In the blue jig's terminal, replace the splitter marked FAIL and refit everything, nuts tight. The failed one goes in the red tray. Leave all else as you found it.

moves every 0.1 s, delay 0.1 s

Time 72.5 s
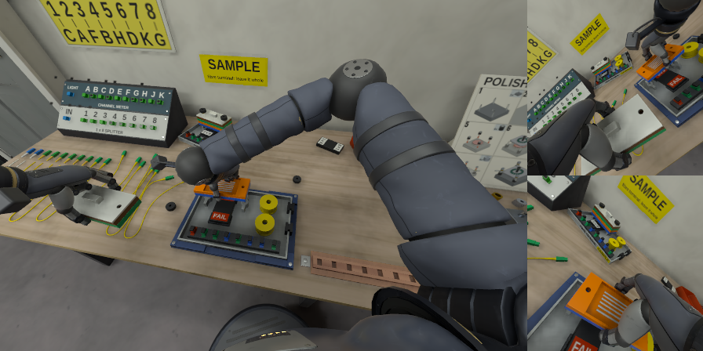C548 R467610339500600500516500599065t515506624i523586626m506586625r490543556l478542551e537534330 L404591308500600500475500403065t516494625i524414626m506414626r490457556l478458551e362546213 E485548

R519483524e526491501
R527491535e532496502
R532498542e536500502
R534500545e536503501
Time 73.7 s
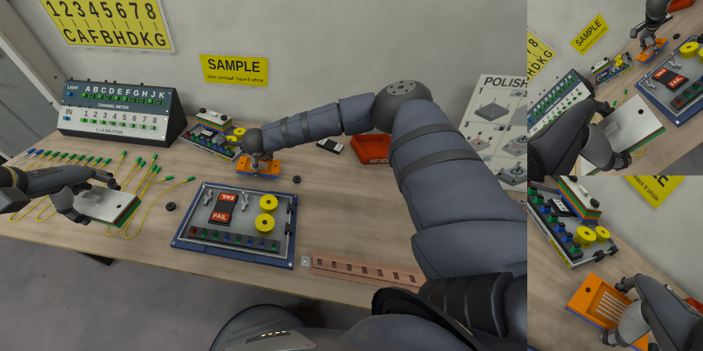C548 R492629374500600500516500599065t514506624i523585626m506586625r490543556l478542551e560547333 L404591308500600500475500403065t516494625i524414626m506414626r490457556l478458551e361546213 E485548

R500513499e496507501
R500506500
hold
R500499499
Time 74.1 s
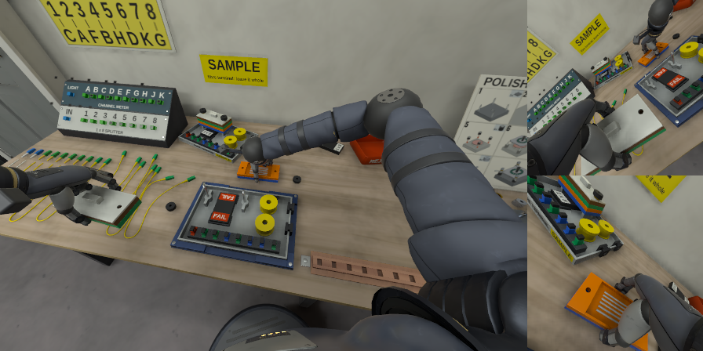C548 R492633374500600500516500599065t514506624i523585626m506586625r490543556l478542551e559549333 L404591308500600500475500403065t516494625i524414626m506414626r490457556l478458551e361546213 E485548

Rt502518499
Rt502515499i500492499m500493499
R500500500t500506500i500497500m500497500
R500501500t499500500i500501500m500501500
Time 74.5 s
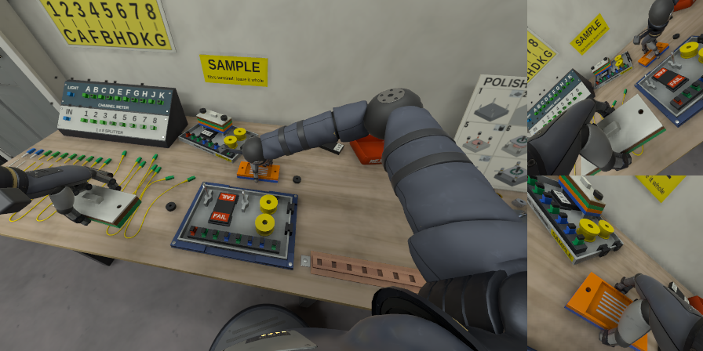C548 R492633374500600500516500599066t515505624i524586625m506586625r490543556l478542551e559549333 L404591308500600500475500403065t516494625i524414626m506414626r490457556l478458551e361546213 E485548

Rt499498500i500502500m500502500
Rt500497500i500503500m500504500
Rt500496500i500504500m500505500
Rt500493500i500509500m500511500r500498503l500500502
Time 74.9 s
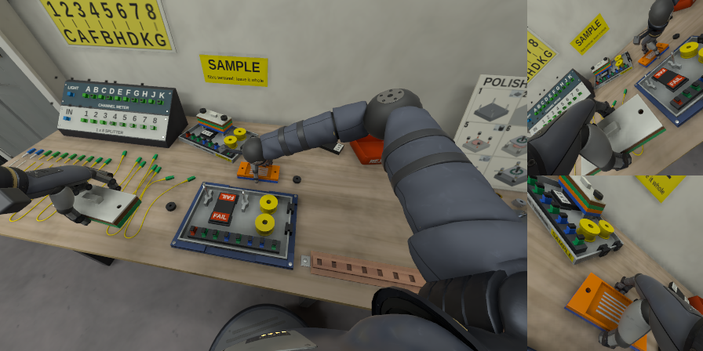C548 R492633374500600500516500599072t515502624i524589625m506589625r490543556l478542551e559549333 L404591308500600500475500403065t516494625i524414626m506414626r490457556l478458551e361546213 E485548

Rt500495500m500511500r500498506l500499504
Rm500510500r500498506l501497504
R501500500r500500503l501498505
R501495500r500500502l500500503
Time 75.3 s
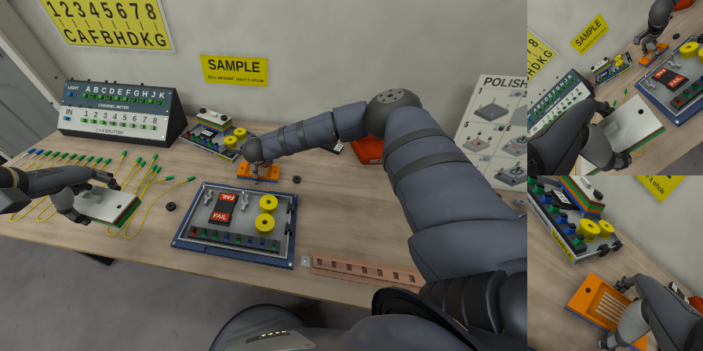C548 R492633374500600500516500599087t514497624i524596625m506600625r490540562l479539556e559549333 L404591308500600500475500403065t516494625i524414626m506414626r490457556l478458551e361546213 E485548

R500489500r500500502l500500503
R500483500m500497500r500500502
R500479500500499500500m500496500r500500502
R500474499500494500500m500496500r500500502l500500501
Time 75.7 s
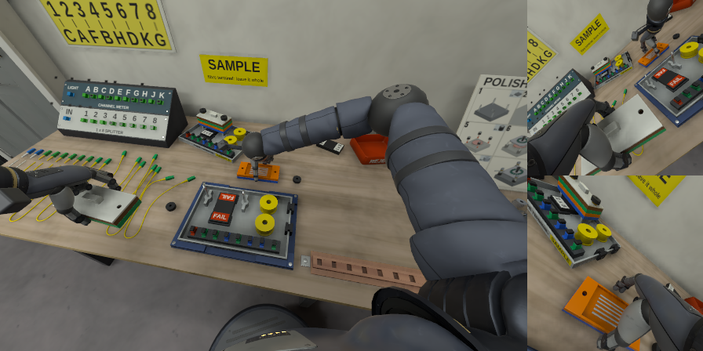C548 R492626374500600500516500599086t514497624i524596625m506599625r490540564l479539559e561545332 L404591308500600500475500403065t516494625i524414626m506414626r490457556l478458551e361546213 E485548

R498470498500488500500e514480495
R496468493500485500500e514479494
R493468487500483500500e513482494
R488474480500482500500e510486495
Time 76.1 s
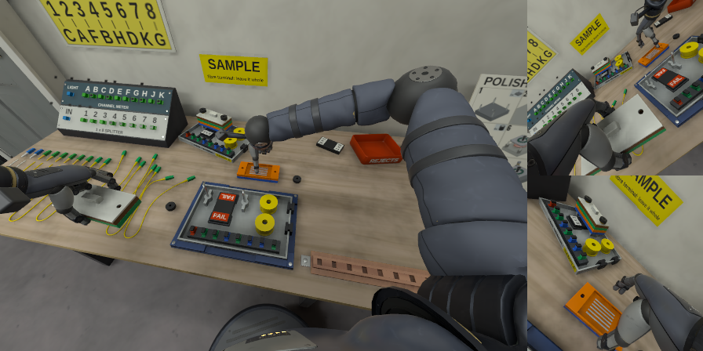C548 R491612371500600501494499600085t514497624i524596625m506597625r490540566l478539559e567537330 L404591308500600500475500403065t516494625i524414626m506414626r490457556l478458551e361546213 E485548

R484483474500482500500e507488496
R481491468500482500500
R477497463499482500500
R476500461499483500500
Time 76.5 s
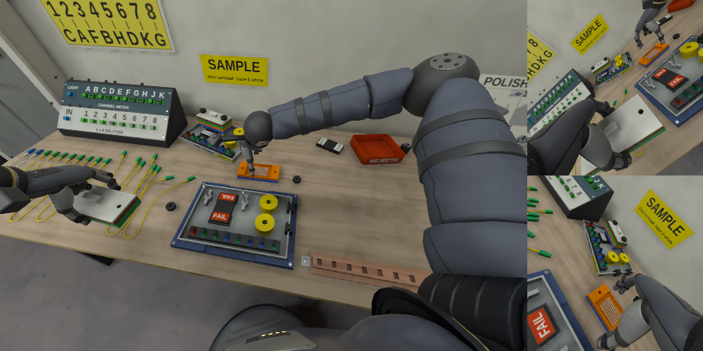C548 R482608357500600500467500594085t514497624i524596625m506597625r490540566l478539559e568534329 L404591308500600500475500403065t516494625i524414626m506414626r490457556l478458551e361546213 E485548

R476501460500483500500e489496501
R476500460500482500500
R476500461499482500500
R477502462499482501500
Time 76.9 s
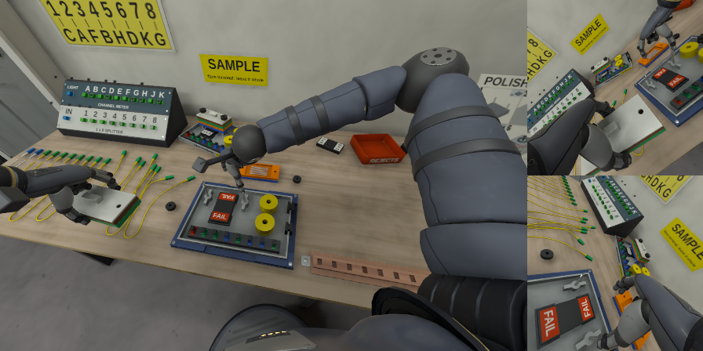C548 R472607340500600500443500582085t514497624i524596625m506597625r490540566l478539559e562532330 L404591308500600500475500403065t516494625i524414626m506414626r490457556l478458551e361546213 E485548

R479506465500482501500
R484516473500482500500e486506503
R490526482500483500500
R495529491499485500500
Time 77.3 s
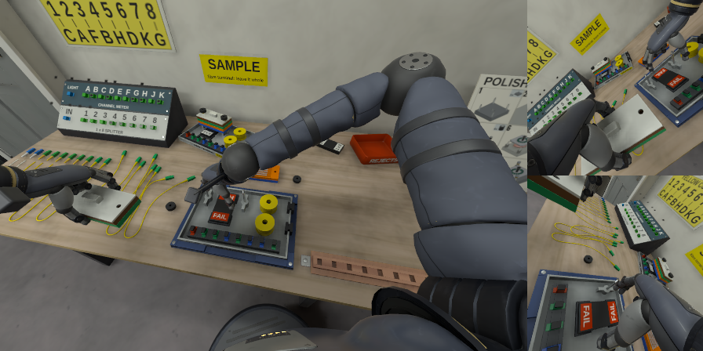C548 R465615328500600501423500564085t514497624i524596625m506597625r490540566l478539559e557536331 L405591308500600500475500403065t516494625i524414626m506414626r490457556l478458551e362546213 E485548

R498527497499488500500 Lt499482499
R500523500500493501500
R501519500
R501517500
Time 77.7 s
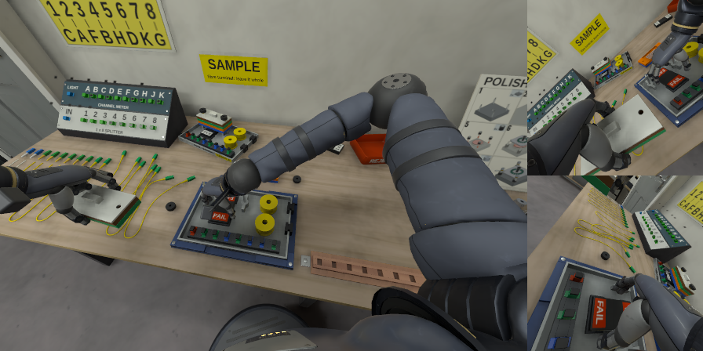C548 R464625327500600500416500554085t514497624i524596625m506597625r490540566l478539559e557544333 L404591308500600500475500403065t515494625i524414626m506414626r490457556l478458551e361546213 E485548

R500515500500498500500
R500510500500483499500e498493499
R501504499500466499500e494470496
R500499500500467501500
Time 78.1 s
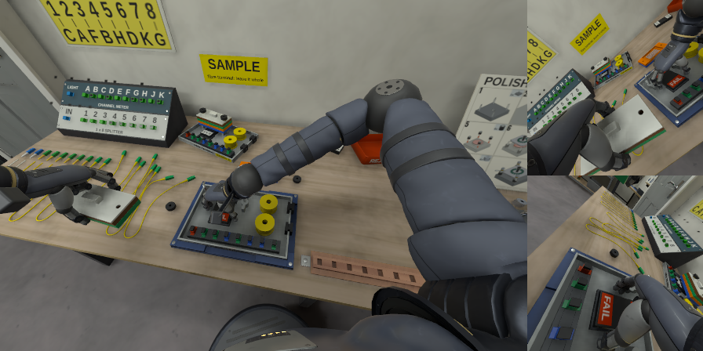C548 R464629326501600500405501531085t514497624i524596625m506596625r490540566l478539559e556540332 L404591308500600500475500403065t514494625i524414626m506414626r490457556l478458551e361546213 E485548

R499498500500483501500
Lt501483499
hold
hold
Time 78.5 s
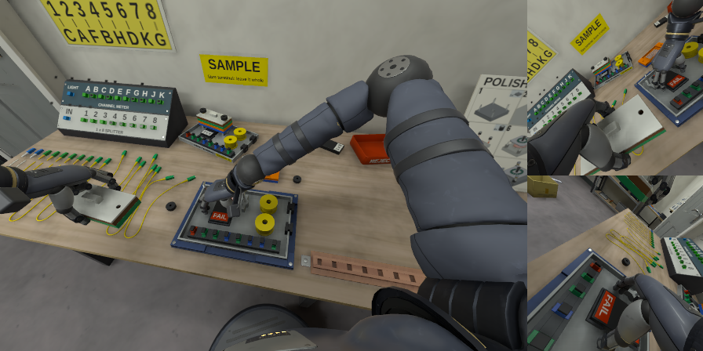C548 R464629327500600500401500516085t514497624i524596625m506597625r490540566l478539559e554535331 L404591308500600500475500403065t515494625i524414626m506414626r490457556l478458551e362546213 E485548

hold
R500500500
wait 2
Rt501504500i500497500m500497500 Lt502482499
Rt501505500i500495500m500495500
Rt500505500i500495500m500495500
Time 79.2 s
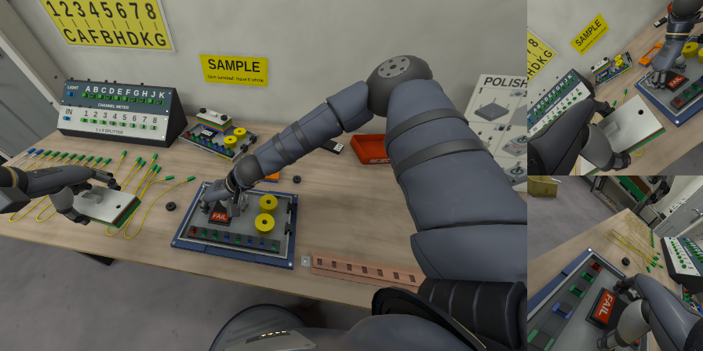C548 R464629327500600500401500517081t515499624i524595625m506595625r490540566l478539559e553535331 L404591308500600500475500403065t515494625i524414626m506414626r490457556l478458551e361546213 E485548

Rt500505500i500495500m500495500
Rt500505500i500495500m500495500
Rt500505500i500495500m500495500
Rt500505500i500495500m500495500
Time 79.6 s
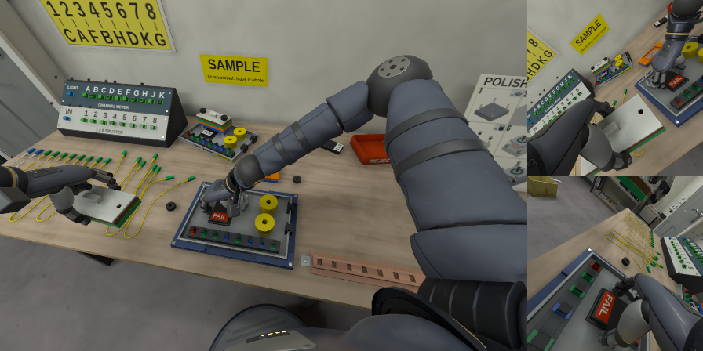C548 R464629327500600500401500517068t515505624i524588625m506589625r490540566l478539559e554535331 L404591308500600500475500403065t516494625i524414626m506414626r490457556l478458551e361546213 E485548

Rt500505500i500495500m500495500
Rt500505500i500495500m500495500
Rt500505500i500495500m500495500
Rt500499500i500495500m500499500
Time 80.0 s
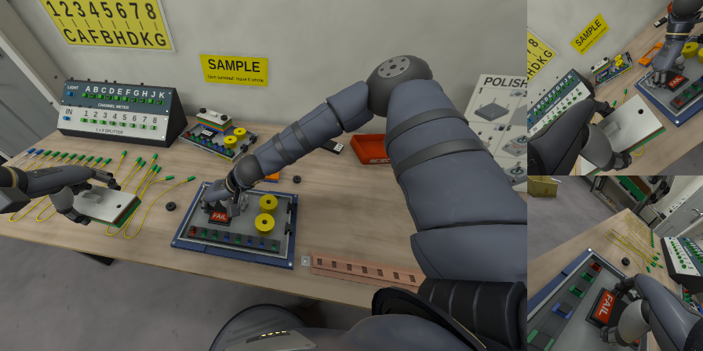C548 R464629327500600500401500517058t515510624i524583625m506583625r490540566l478539559e554535331 L404591308500600500475500403065t516494625i524414626m506414626r490457556l478458551e361546213 E485548

Ri500495500m500501500
Rt500503500i500499500m500498500
Rt501512500i500497500m500495499r500500499l501500499
Rt501519498i499494499m500492498r500500497l501500497
Rt501519498i499492499m500492498
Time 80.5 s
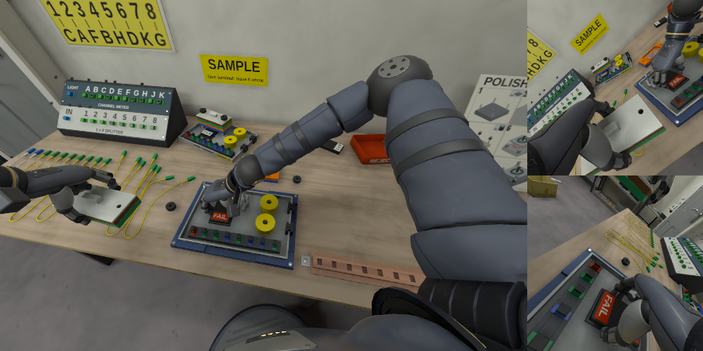C548 R464629327500600500401500517057t515510625i524582625m506582625r490540565l479539559e554535331 L404591308500600500475500403065t516494625i524414626m506414626r490457556l478458551e361546213 E485548

Rt501519498i499491499m500491498r500500497
Rm500490499r500500497l500500498
Rl501500498
Rr500500497l501501498
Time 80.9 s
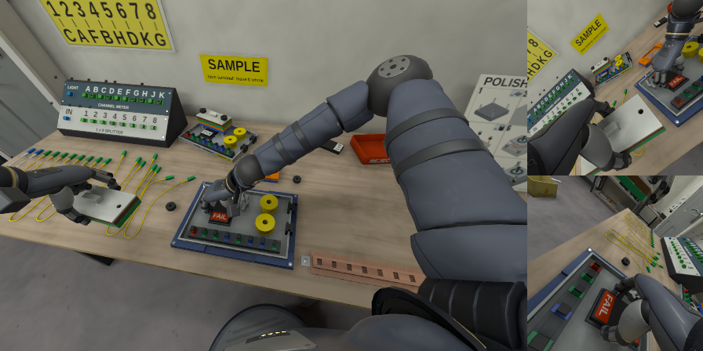C548 R464629327500600500401500517055t515511624i524582625m506582625r490540561l479539556e554535331 L404591308500600500475500403065t516494625i524414626m506414626r490457556l478458551e361546213 E485548

Rr500500497l500501498
R500499500
R500493500r500501498l500500498
R500485500e505492498
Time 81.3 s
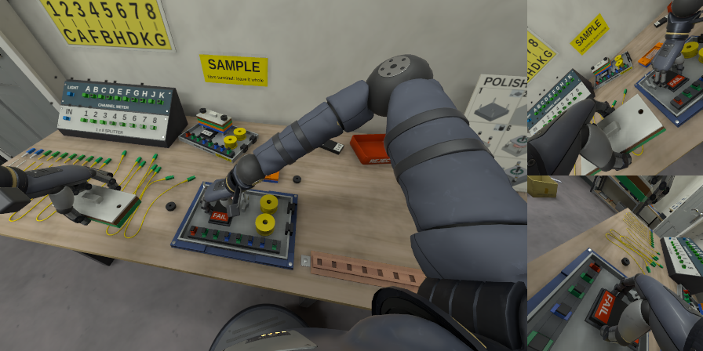C548 R464628327500600500401500517055t515511624i524582625m506582626r490540558l479540553e554534331 L404591308500600500475500403065t516494625i524414626m506414626r490457556l478458551e361546213 E485548

R500478499l500501498e508489497
R500474500r499501499e506483495
R500473500
R501472500
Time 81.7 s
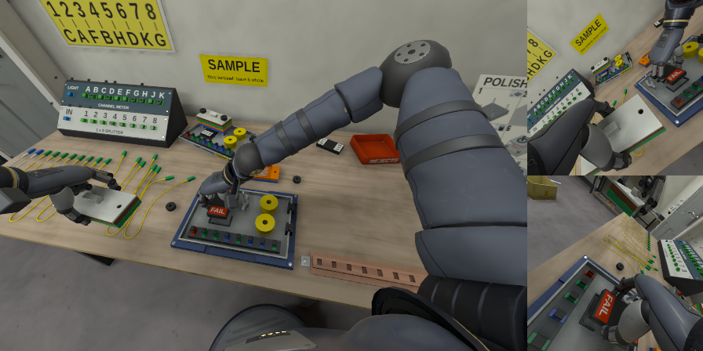C548 R464618327500600500401500517055t515511624i524582625m506582626r490541557l478541551e556528329 L404591308500600500475500403065t516494625i524414626m506414626r490457556l478458551e361546213 E485548

R509470504500505500500r500501499
R518468509500511500500e523478488
R531474516499514500500e536489489
R541484521500515500500e547502490
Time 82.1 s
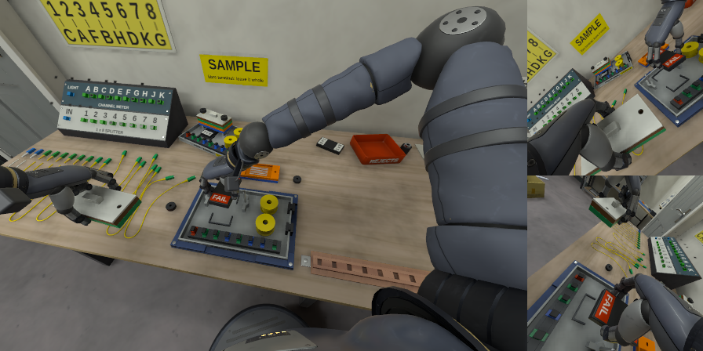C548 R472605331500600500405500530055t515511624i524582625m506582626r490542556l478541551e567520325 L405591308500600500475500403065t516494625i524414626m506414626r490457556l478458551e362546213 E485548

R547493524500515500500e551514490
R548498525500515500500e550519489
R547500525500514500500e545517486
R547500524500514499500e544518483
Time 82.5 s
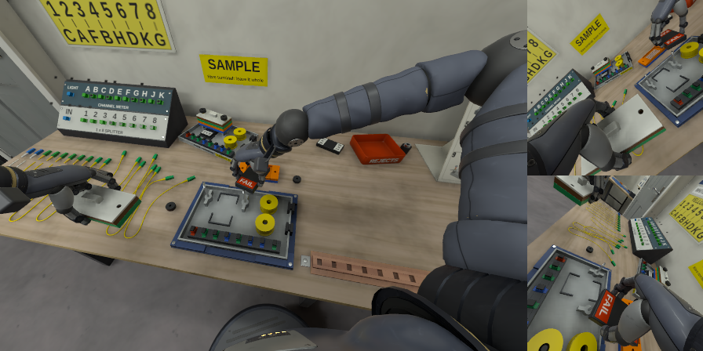C548 R492603342499600500414499550055t515511624i524582625m506582626r490542556l478541551e588527319 L404591308500600500475500403065t516494625i524414626m506414626r490457556l478458551e361546213 E485548

R547500524500513499500e540519481
R547500524500513500500
R548500525500514500500e533519479
R548500525500514499500e529517479
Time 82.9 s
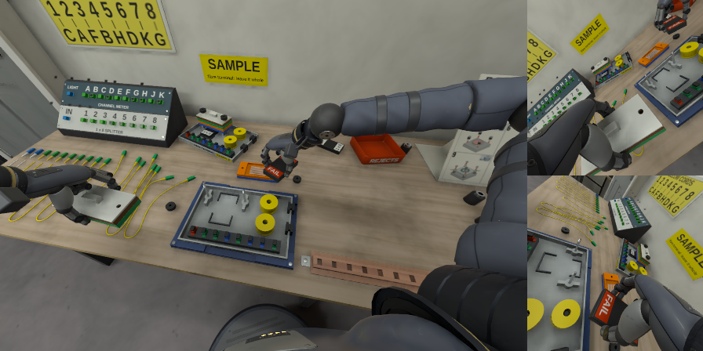C548 R513603353499600500426499567055t515511624i524582625m506582626r490542556l478541551e605535311 L404591308500600500475500403065t516494625i524414626m506414626r490457556l478458551e361546213 E485548

R547500524500513499500
R547499524500513500500
R547499525500513500500
R547500525500513499500
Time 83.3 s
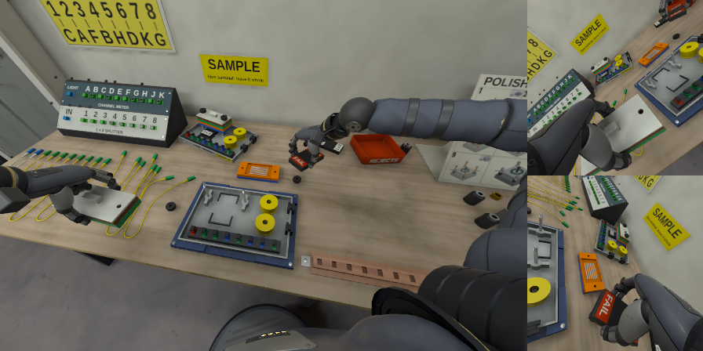C548 R534603364499600500441500581055t515511624i524582625m506582626r490542556l478541551e616541302 L404591308500600500475500403065t516494625i524414626m506414626r490457556l478458551e361546213 E485548

R547500524500514499500
R547500524501514500500
R547499524501513500500
R547499524500513499500
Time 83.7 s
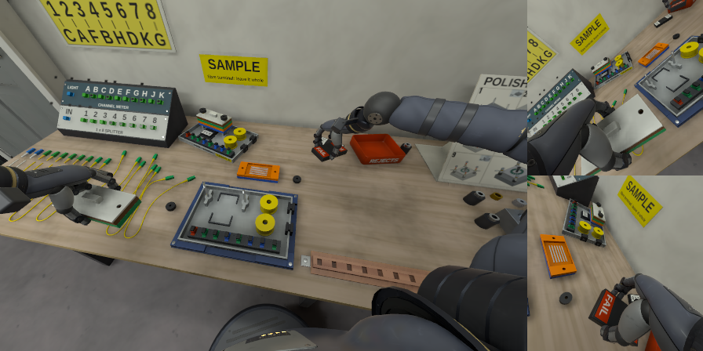C548 R555603375499600500459500591055t515511624i524582625m506582626r490542556l478541551e621545295 L404591308500600500475500403065t516494625i524414626m506414626r490457556l478458551e361546213 E485548

R547500525500514499500
R547500525500514500500
R547500525500513500500
R547499524500513499500 Lt500482499
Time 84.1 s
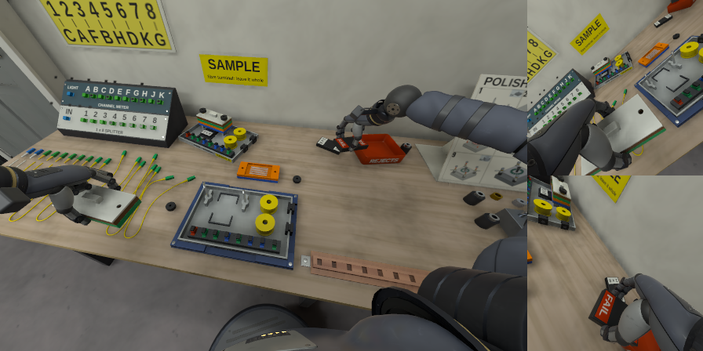C548 R575603386499600499478500598055t515511624i524582625m506582626r490542556l478541551e622547294 L404591308500600500475500403065t516494625i524414626m506414626r490457556l478458551e361546213 E485548

R547499524501514499500
R547500524501514499500e496495505
R547502524500514500500
R546504525500515500500
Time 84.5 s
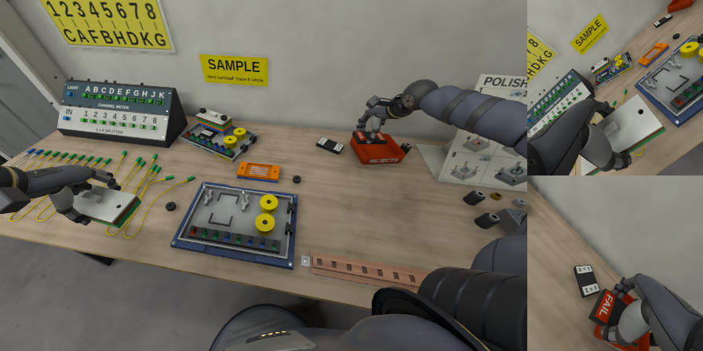C548 R596604397499600500499500600055t515511624i524582625m506582626r490542556l478541551e620546297 L404591308500600500475500403065t515494625i524414626m506414626r490457556l478458551e361546213 E485548

R542514522500516499500
R534522518501515499500
R521525511501512499500
R510522505501508499500
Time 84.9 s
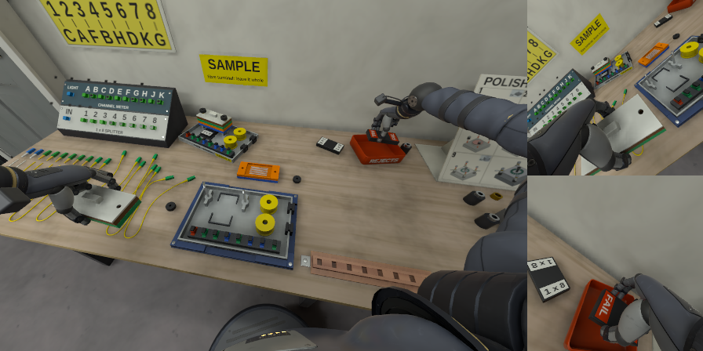C548 R611612405500600500521500598055t515511624i524582625m506582626r490542556l478541551e615547303 L404591308500600500475500403065t515494625i524414626m506414626r490457556l478458551e361546213 E485548

R503513501500504500500
hold
hold
R499499500501500499500
